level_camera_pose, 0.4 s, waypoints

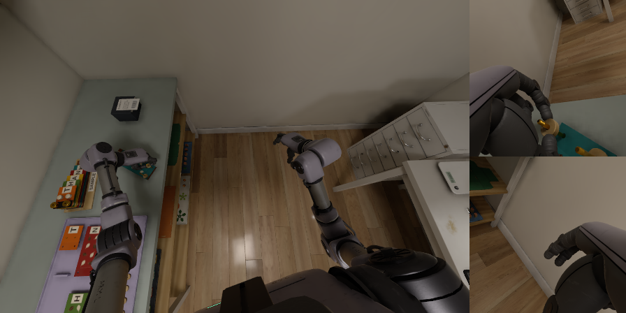R 213 638 271, 0 100 0, -44 0 90, 88, tips 15 -4 125, 25 98 125, 5 99 125, -11 40 66, -27 37 59. L -426 743 242, 0 100 0, -84 0 -55, 8, tips 15 -29 108, 22 -60 110, 5 -44 65, -12 -42 57, -28 -40 52. Base. Head -17 69. Camera 784, 0 93 36, 100 0 0
R553659318500600500456500590088t500500500i500500500m500500500r500500500l500500500 L394686310500600500416500445008t500500500i500500500m500500500r500500500l500500500 B500500500 E500500

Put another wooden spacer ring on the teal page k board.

Ri500499500 L394693310500600500416500445000t501496499i500504498m500501501 E501500
